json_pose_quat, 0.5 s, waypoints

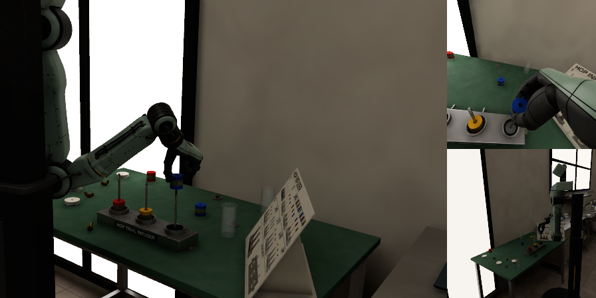R 338 -282 228, 20 29 -94, 82 -58 0, 34, tips 19 27 149, 31 79 150, 8 81 150, -13 52 68. Base. Camera -1021 -810 660, 94 26 -23, 28 -96 5
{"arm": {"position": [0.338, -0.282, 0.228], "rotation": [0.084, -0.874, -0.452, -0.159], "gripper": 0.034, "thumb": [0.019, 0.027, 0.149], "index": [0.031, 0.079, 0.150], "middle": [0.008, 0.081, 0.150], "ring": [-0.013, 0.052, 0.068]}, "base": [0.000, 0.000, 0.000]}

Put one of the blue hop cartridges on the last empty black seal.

{"arm": {"position": [0.337, -0.283, 0.141], "rotation": [0.089, -0.871, -0.451, -0.172], "gripper": 0.019, "thumb": [0.020, 0.043, 0.145], "index": [0.030, 0.073, 0.148], "middle": [0.008, 0.072, 0.147], "ring": [-0.013, 0.051, 0.068]}}
